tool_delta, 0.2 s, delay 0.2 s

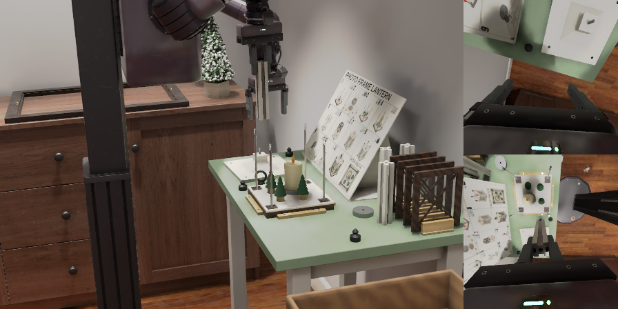R 63 340 1745, 2 100 1, -95 2 -32, 25. L 92 546 2089, 0 100 0, -90 0 -43, 110. Base. Camera 682, -1 31 95, 100 4 0

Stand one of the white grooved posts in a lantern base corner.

R518527509498500510475 L500499500 B500500500
